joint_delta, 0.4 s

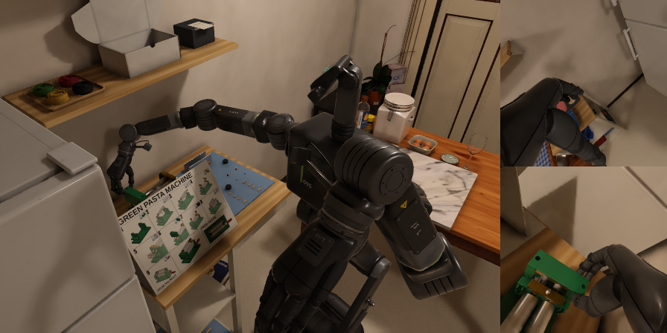R joints 69 76 -78 48 126 -60 -59, 449 -633 163, -3 7 -100, 94 34 0, 25, tips 14 27 124, 25 67 126, 6 67 124, -10 43 56, -22 42 50. L joints 113 36 -48 63 63 -113 17, 516 322 621, 0 0 -100, -100 0 0, 96, tips 15 12 123, 21 -106 124, 4 -106 125, -13 -107 122, -28 -104 102. Torso joints 362. Base. Camera 746 514 1090, -50 -62 -61, -77 63 -2

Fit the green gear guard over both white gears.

R523495444490538514480485t506531488i496482493m499486495r500500500l500500500 L503498499496499499498500 T498 B500500500
